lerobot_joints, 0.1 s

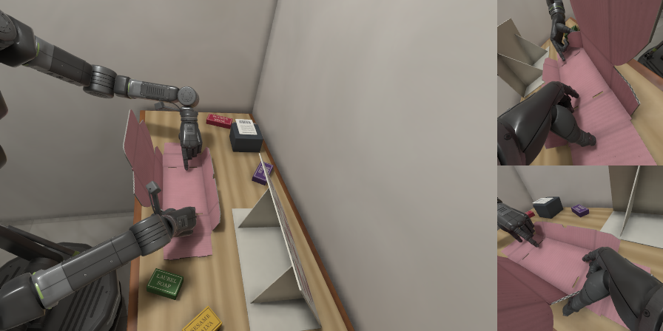R joints 39 17 -49 76 69 -50 22, 490 53 45, -36 61 -70, 91 40 -11, 71, tips 15 -12 123, 15 106 124, 6 44 74, -10 40 66, -22 39 60. L joints 34 42 -24 73 83 -81 -72, 479 319 37, -1 -1 -100, -25 97 -1, 61, tips 15 5 124, 15 -99 125, 6 -44 74, -10 -41 66, -21 -39 60. Torso joints 311. Base. Camera 576 -461 716, 14 75 -65, 98 -2 19
{"right_j1.pos": 39.5, "right_j2.pos": 16.6, "right_j3.pos": -49.2, "right_j4.pos": 75.8, "right_j5.pos": 69.2, "right_j6.pos": -50.0, "right_j7.pos": 22.4, "right_grip.pos": 74, "right_thumb_x.pos": 15.3, "right_thumb_y.pos": -11.6, "right_thumb_z.pos": 123.2, "right_index_x.pos": 15.1, "right_index_y.pos": 105.6, "right_index_z.pos": 123.7, "right_middle_x.pos": 6.1, "right_middle_y.pos": 43.8, "right_middle_z.pos": 73.8, "right_ring_x.pos": -10.1, "right_ring_y.pos": 40.2, "right_ring_z.pos": 66.1, "right_little_x.pos": -21.7, "right_little_y.pos": 39.2, "right_little_z.pos": 60.0, "left_j1.pos": 33.5, "left_j2.pos": 42.0, "left_j3.pos": -23.9, "left_j4.pos": 72.6, "left_j5.pos": 82.8, "left_j6.pos": -81.1, "left_j7.pos": -72.4, "left_grip.pos": 63, "left_thumb_x.pos": 15.0, "left_thumb_y.pos": 4.8, "left_thumb_z.pos": 124.3, "left_index_x.pos": 14.6, "left_index_y.pos": -98.5, "left_index_z.pos": 125.3, "left_middle_x.pos": 6.2, "left_middle_y.pos": -43.6, "left_middle_z.pos": 74.1, "left_ring_x.pos": -9.7, "left_ring_y.pos": -40.5, "left_ring_z.pos": 65.9, "left_little_x.pos": -21.2, "left_little_y.pos": -39.0, "left_little_z.pos": 59.6, "t1.pos": 311.4, "forward.pos": 0.0, "left.pos": 0.0, "turn_left.pos": 0.0}

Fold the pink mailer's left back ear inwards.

{"right_j1.pos": 36.6, "right_j2.pos": 18.0, "right_j3.pos": -48.6, "right_j4.pos": 79.0, "right_j5.pos": 68.5, "right_j6.pos": -46.2, "right_j7.pos": 20.2, "right_grip.pos": 75, "right_thumb_x.pos": 15.0, "right_thumb_y.pos": -11.8, "right_thumb_z.pos": 123.6, "right_index_x.pos": 14.8, "right_index_y.pos": 105.1, "right_index_z.pos": 124.1, "right_middle_x.pos": 6.1, "right_middle_y.pos": 43.8, "right_middle_z.pos": 73.8, "right_ring_x.pos": -10.1, "right_ring_y.pos": 40.3, "right_ring_z.pos": 66.5, "right_little_x.pos": -21.2, "right_little_y.pos": 38.6, "right_little_z.pos": 59.3, "left_j1.pos": 34.2, "left_j2.pos": 40.2, "left_j3.pos": -25.3, "left_j4.pos": 69.1, "left_j5.pos": 82.2, "left_j6.pos": -81.2, "left_j7.pos": -77.1, "left_grip.pos": 64, "left_thumb_x.pos": 15.0, "left_thumb_y.pos": 5.1, "left_thumb_z.pos": 124.2, "left_index_x.pos": 14.7, "left_index_y.pos": -98.6, "left_index_z.pos": 125.3, "left_middle_x.pos": 6.2, "left_middle_y.pos": -43.9, "left_middle_z.pos": 73.8, "left_ring_x.pos": -9.8, "left_ring_y.pos": -40.6, "left_ring_z.pos": 65.7, "left_little_x.pos": -20.8, "left_little_y.pos": -38.9, "left_little_z.pos": 60.0, "t1.pos": 311.3, "forward.pos": 0.0, "left.pos": 0.1, "turn_left.pos": 0.0}
